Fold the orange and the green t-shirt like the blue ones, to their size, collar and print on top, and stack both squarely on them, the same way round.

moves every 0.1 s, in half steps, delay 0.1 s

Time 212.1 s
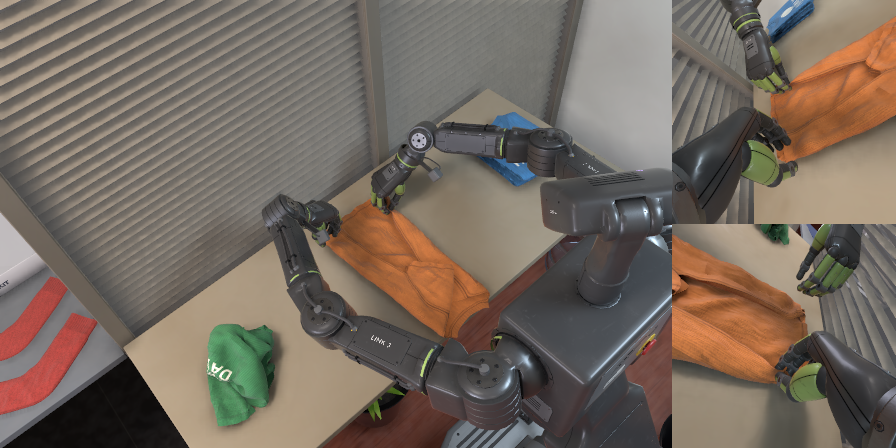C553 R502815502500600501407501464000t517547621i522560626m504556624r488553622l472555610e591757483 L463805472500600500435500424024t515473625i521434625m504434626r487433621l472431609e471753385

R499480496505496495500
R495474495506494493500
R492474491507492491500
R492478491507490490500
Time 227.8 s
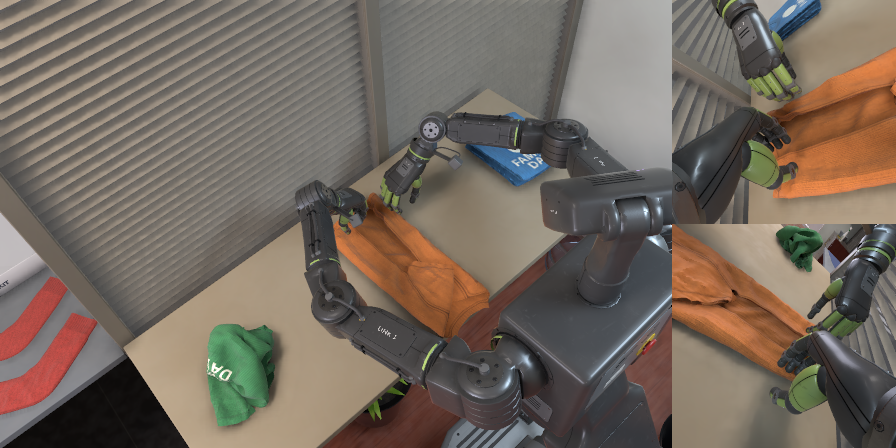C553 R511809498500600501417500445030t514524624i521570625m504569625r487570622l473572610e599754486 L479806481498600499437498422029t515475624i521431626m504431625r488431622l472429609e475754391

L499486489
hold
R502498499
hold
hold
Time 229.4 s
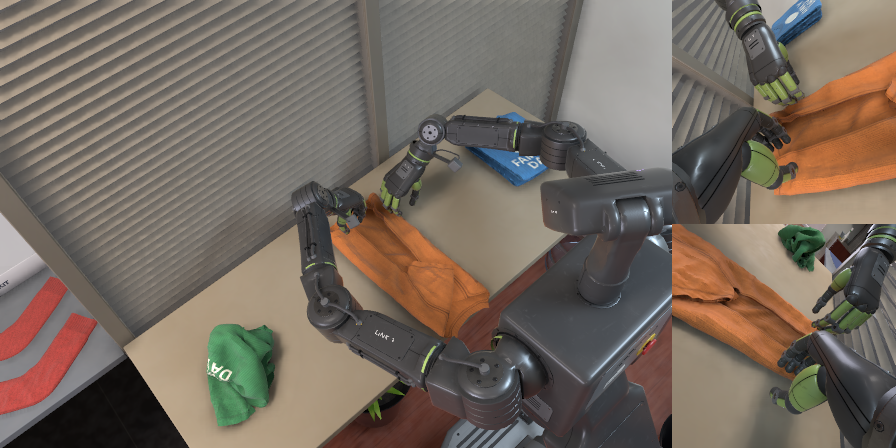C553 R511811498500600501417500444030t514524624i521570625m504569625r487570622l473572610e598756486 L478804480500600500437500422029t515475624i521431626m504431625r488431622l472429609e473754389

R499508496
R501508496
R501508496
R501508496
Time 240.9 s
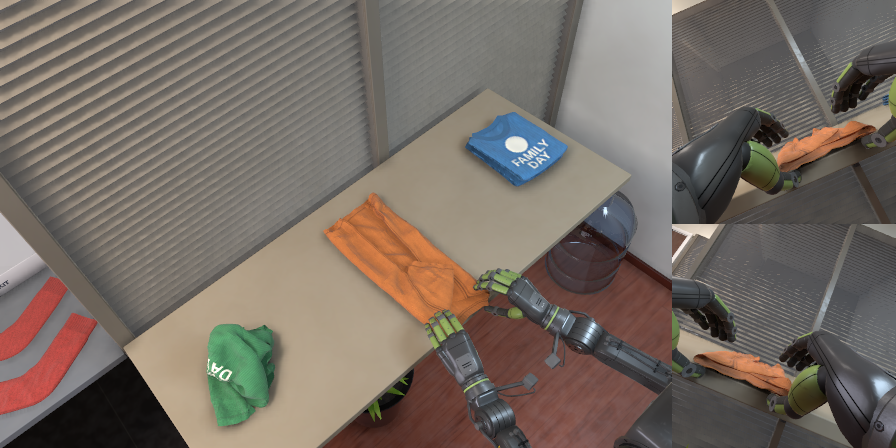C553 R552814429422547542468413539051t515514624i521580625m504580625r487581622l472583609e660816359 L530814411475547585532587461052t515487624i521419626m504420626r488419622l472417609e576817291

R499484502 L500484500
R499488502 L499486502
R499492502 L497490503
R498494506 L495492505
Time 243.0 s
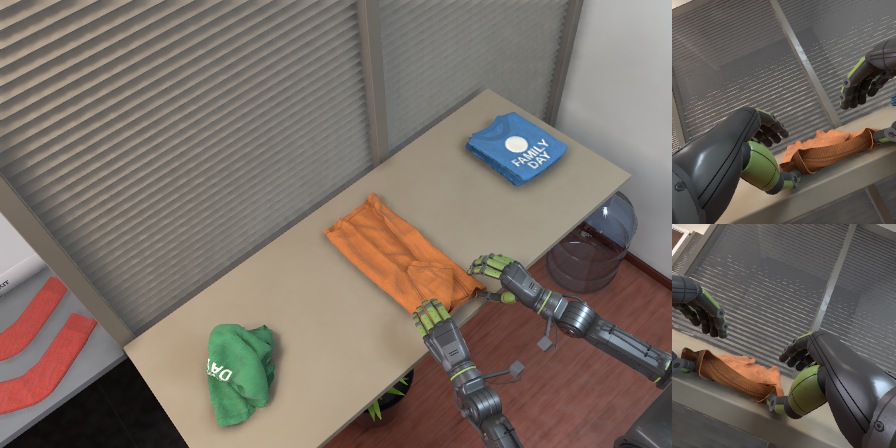C553 R549810437423548541468414540051t515514624i521580625m504580625r487581622l472583609e657817367 L524810417476548584532586461052t515487624i521420626m504420626r488419622l472418609e569817296

R496498505481500486500t500501500i499500500m501500500r500498500l500498500 L496500505482500484500t500499500i500501500m500501500r500503500l500503500
R496500505476500481500t500504500i500498500m500498500r500497500l500497500e501496542 L495500505476500481500t500495499i500503499m500502499r500504500l500503500
R494502507474498476500t499500500i500499500m500500501r500499500l501500500 L492500506473498478500t500501500i500501500m500501500r500498500l500498500e449492510
R493502509472498475500t500504500i500497500m500499500r500497500l500498500 L494500507472500475500t500501500e441490516
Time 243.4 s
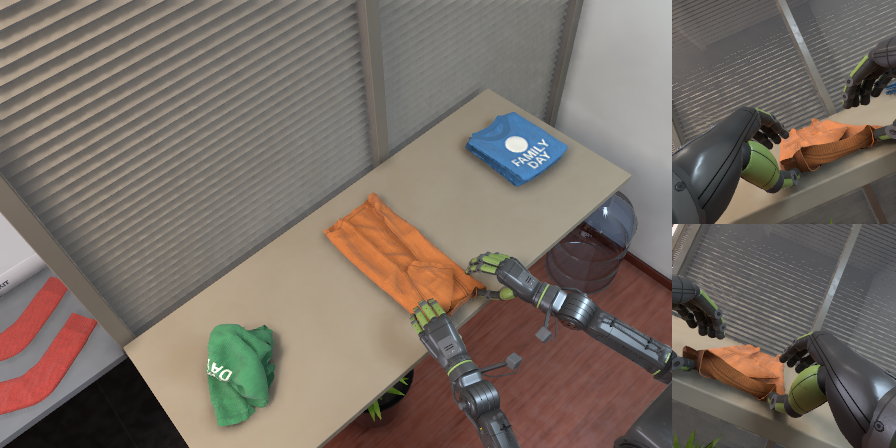C553 R548811438428561534459424551047t516517624i521578625m504579625r487576622l472578609e657817373 L523812417482561577541576450046t515483624i521422625m504422625r488424622l472423609e563816297

R494502507472500475500t499500500i500499500r501500500l501500500e488488563 L494502507472500475500t500500501r500500499l501500500e432484520
R495504505472500475500t500499500m500498500r500503500l500502500e491482576 L494504507471500477500t500499500i500501500m500501500r500500499l501500500e435482525
R496504505472500475500t500499500i500499500m500499500r500501500l500499500e487478575 L494502507471498477500r500504500l500504500e447482533
R496504505475500478500m500498500r500501500l500501500 L496502505475500478500i500502500m500502500r500499500l500500499e461484535
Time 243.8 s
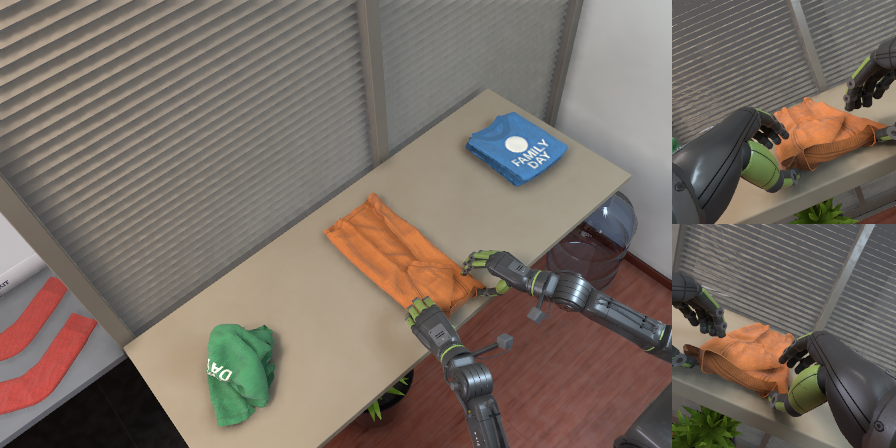C553 R547813439441578519447445565044t515518624i521576625m504578625r488575622l473577609e656814387 L522813419494578562553555435045t515483625i521423626m504423625r488424621l473422609e549813301

R497502503478500483500m500499500r500497500l500498500 L497502503478500481500t500499500i500501500m500501500r500502500l500502500
R500502500485500487500t500505500i500497500m500498500r500495500l500496500 L498502499485500487500t500495500i500503500m500501500r500504500l500503500
R500500500492500491500t500503500m500496500r500498500l500498500 L500500500491500493500t500500501i500501500r500503500l500503500
R502500499t500506500i500497500m500498500r500497500l500496500 L501500496497500497500t500496499i500503499m500502499r500504500l500504500
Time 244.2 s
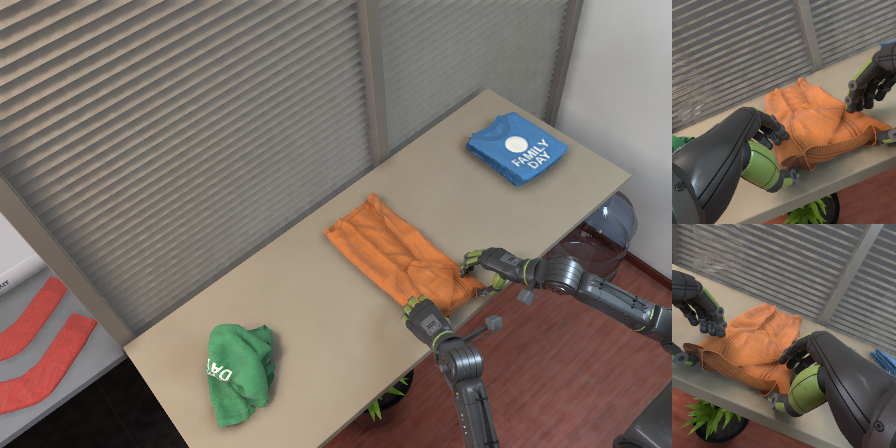C553 R547814440452587505442463573042t515519624i521575625m504576625r488573622l472575609e651811396 L521815419505587548559536428042t515481624i521425626m504424625r488426621l473424609e543810308

R504500495498500499500t500503500i500496500m500496500l500498500 L504500495t501490498i500507499m500505499r500504500l500504500
R504500495t500504500m500498500r500496500l500496500 L505500495t501483496i499510498m500506499
R504500495t500511498i500493499m500496499r500496500l500496500 L505500497t501484496i499509498m500506499r500502500l500502500
R504502495t500502500i500498500m500499500r500496500l500496500 L503500497t499503502i500501501m500503501
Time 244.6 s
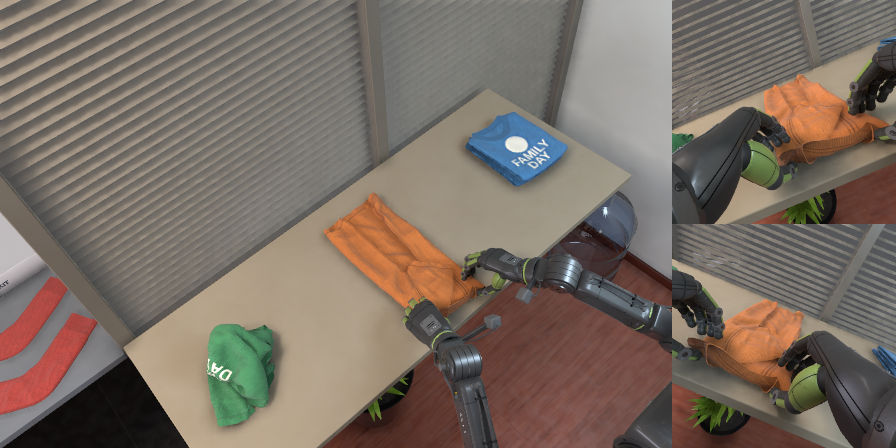C553 R547815439453588503441466573032t515524624i521570625m504572625r488570622l472572609e651811396 L522815419506588547559534427025t516470623i521432624m504429624r488431621l473429609e543810308

Rt501510497i500494498m500496499r500496500l500496500 L504502495t499506502m500500501r500503500l500503500
R503500497t502519494i500489497m500493498r500496500l500497500 Lt500496500i500503500m500502500r500504500l500504500
R505500495t502524491i500486496m500492498 L504500495t500499501i500504500m500505500r500504500l500505500
R505500495t501518493m500493498r500498500l500498500 L504500495r500503500
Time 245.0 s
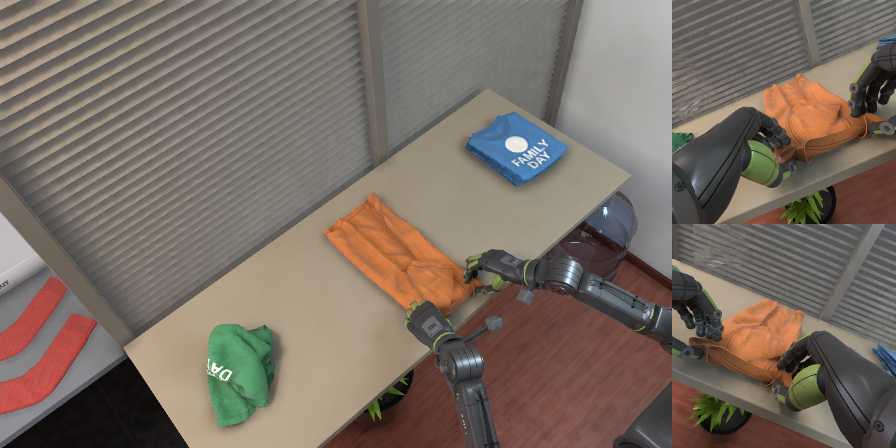C553 R548815439453588503441466573013t516536621i521562623m504567624r488565622l472567609e652811395 L522816418506588547559534427020t515468623i521435625m504432625r488434621l472432609e544811307

R503500497i499492498m500495499r500497500l500497500 L504500495t499501502i500502501m500504501r500504500l500504500
R503500497t501511496i499490497m500496499r500497500l500496500 L503500497i500503500m500505500
R504500495t501511496i499489497m500496500r500497500l500496500 L503502497t500494498m500502499r500505500l500504500
R504500495t502513495i500488496m500496500r500497500l500497500 L503502497t501484494i500508497m500505498r500505500l500505500
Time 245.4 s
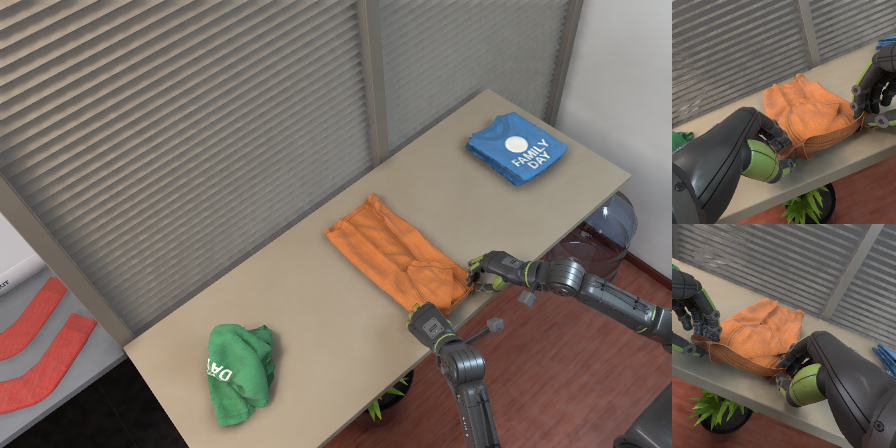C553 R548816438453588503441466573000t516545619i521559624m504561623r488561622l472563609e652811395 L523816417506588547559534427014t515467625i521439625m504438626r488439621l472437609e544811306

Rt502514494i500487496m500495499r500497500l500497500 L503502497t502476490i500513496m501507498
R502500499i499486495m500495498r500497500l500497500 Lt501488496i500507498m500504499
Rm500495499r500497500 Lt500496499i500503499m500502499r500501500
Rt501513494i499486495l501498500 Lt500497499m500502499r500501500l500501500
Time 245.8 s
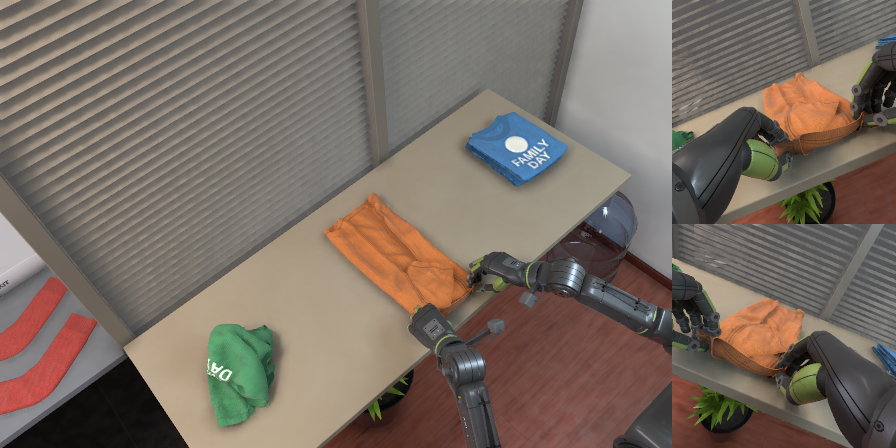C553 R549816438453588503441466573000t516546620i521559624m504559623r488557622l472559609e653811394 L523817417506588547559535427002t516458622i521442625m504440625r488444621l472442609e544811306

Rt502514494 Lt500495499i499504499
Rt502516493i499485495m501495498r500499500l500498500 Lt501494498i499505499m500503499r500501500
R500500500i499485495m501494498r500498500 L500498500
Rt502517492i499484494 Li500506498m500504499l500501500
Ri499484494m500494498r500498500l500499500 Lt501493498
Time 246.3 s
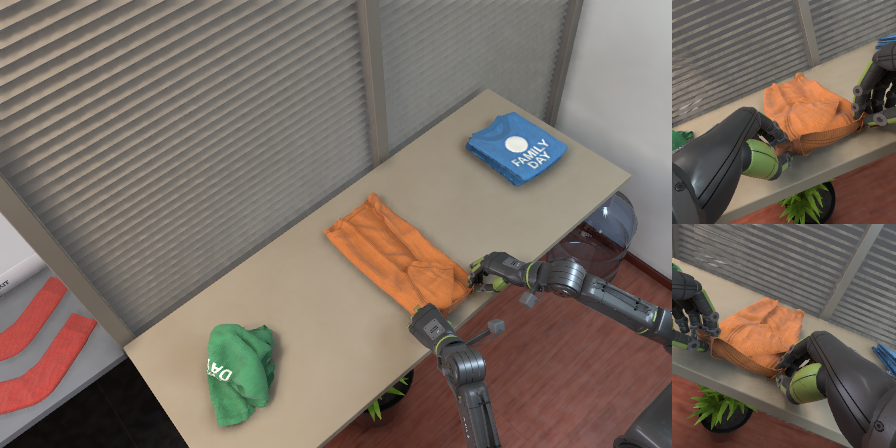C553 R549816438453588503441466573000t516546621i521558625m504558624r488555622l472556609e653811394 L523817417506588547559534427002t516458622i521442625m504440625r488445621l472443609e544811306

R501498498t502518492i498484494m500493498l500499500 Lr500501500
hold
Ri498483493m500493497r500499500l500498500
Rt503519491i499482493m500492497r500498500 Li499506498
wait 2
Rt502520490l501499500 Lt501492497l500501500
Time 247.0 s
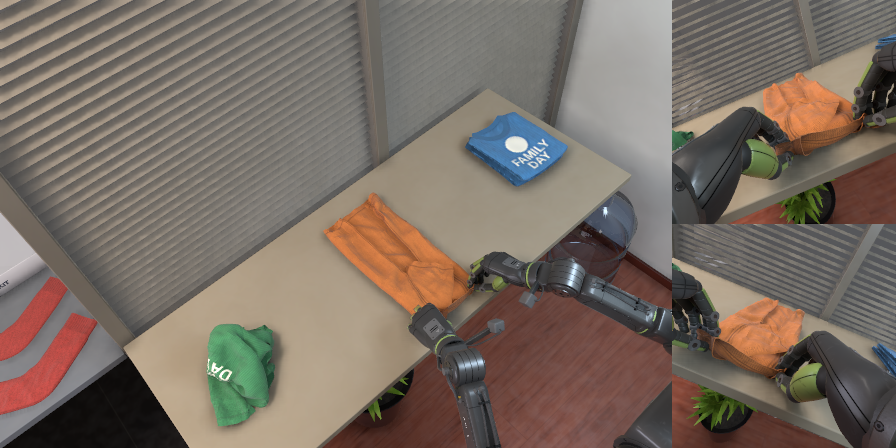C553 R549816438453588503441466573000t516546621i522558626m504557625r488552622l472554609e653811394 L523817417506588547559534427002t516458623i521442625m504441625r488446621l472444609e544811306

Rr500499500
hold
R501498498i497482493
R503496497502500501500 L501498498501500502500
R504494495505500504500m501492496 L503496497505500505500
R507494491510500509500l500499500 L504494493508500509500
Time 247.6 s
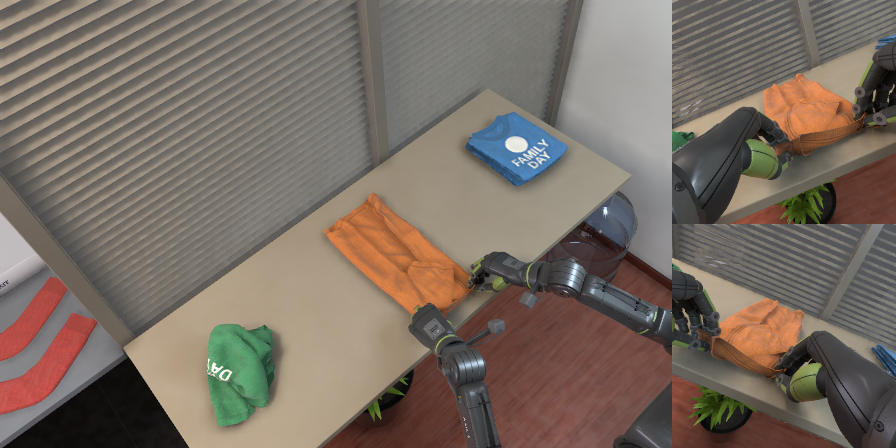C553 R549816438453588504441465573000t516546621i522557626m504556625r488550622l473553609e653812394 L523816417505588548559536428001t516458623i521442625m504441625r488446621l472445609e544811306

R510490486513500512500 L507492491514500510500
R513488483516500515500 L510490488517500513500
R514488479520500516500 L513492485520500516500i500507498
R517492476522500519500 L515494485522500519500
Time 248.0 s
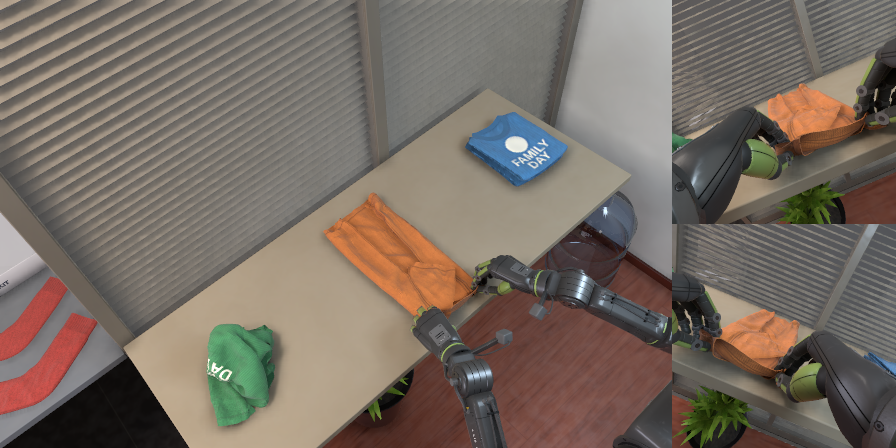C553 R550814435445582513445452568000t516546621i522557626m504556625r488550622l473552609e658813389 L524815416498582557555548432001t516458623i521442625m504441625r488446621l472445609e548813301

R518496474524500519500e536510448 L515498484524500519500m500504499
R520500473524502519500e538506446 L518500480524500519500r500501500
R521504469523500521500e534504439 L521502477523500521500
R522504467525500522500e525504420 L522502475525500522500
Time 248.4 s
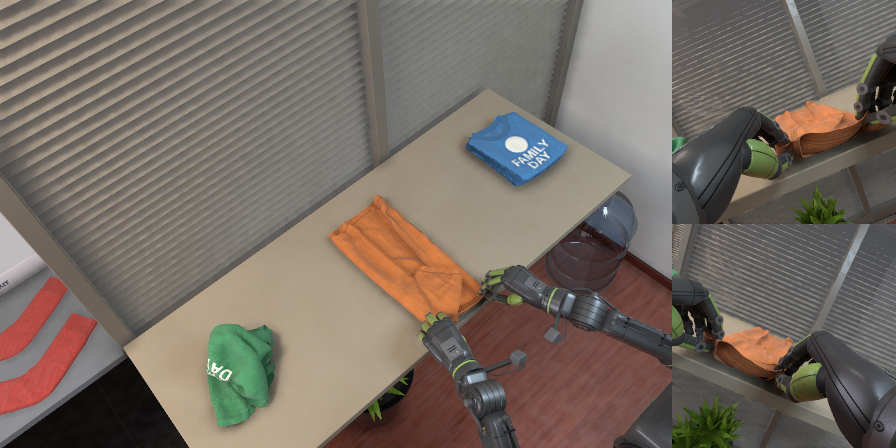C553 R554813430434570527453434558000t516546621i522557626m504556625r488550622l473552609e665815378 L527814412487570570547566442001t516458623i521442625m504442625r488447621l472445609e557815293

R522506467524500519500 L522504475524502519500
R521506469518500516500 L521504479518502516500
R521506471515500513500 L518504480515500513500
R520508473512500510500 L516504482512500510500
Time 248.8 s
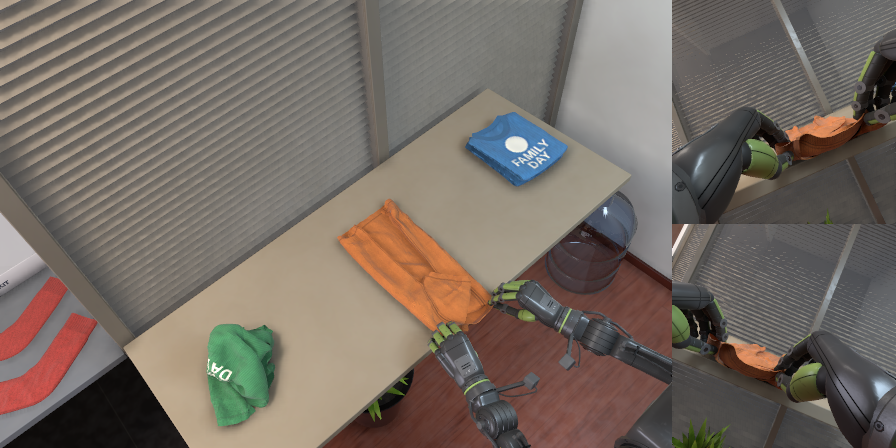C553 R558814424427558536461421547000t516546621i522557626m504556625r488550622l473552609e669816361 L530815408480557579538579453001t516458623i521442625m503442625r488447621l472445609e571816287

R519508476510500509500 L516506482510500509500
R516508482508500509500 L513506485509500507500
R513506485507500506500 L510506488507500504500
R509504492 L506504493503500503500
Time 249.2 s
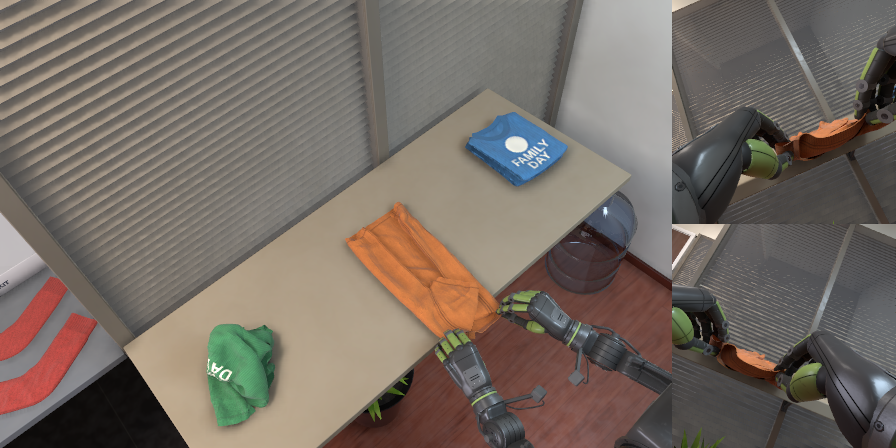C553 R562816419423549541467414540000t516546621i522556626m504556625r488550622l473552609e669814348 L533816404476549584533586460001t516458623i521442625m503442625r488447621l472445609e580815285

R504502495501500502500e500498492 L505502497501500502500
Re501500498
hold
hold
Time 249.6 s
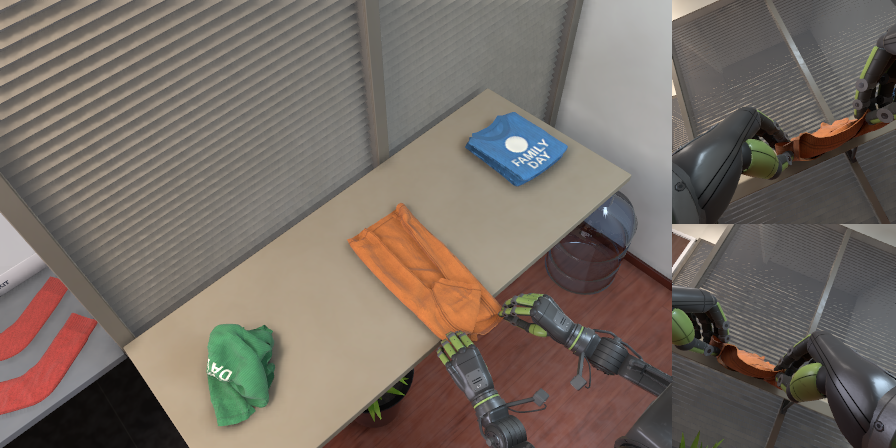C553 R562817418422547541468413539000t516546621i522556626m504556625r488550622l473552609e668813345 L534816404475547585531587461001t516458623i521442625m503442625r488447621l472445609e582815284

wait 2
Rt502515493i498486494m500494497r500501500l500502500
Rt500502499i499494497m500499499r500506500l499506500
Rt499491502i499501499m500503500r500507500l500507500
Rt500488503i500503499m500504500r500508500l500506500
Rt500487503l500505500
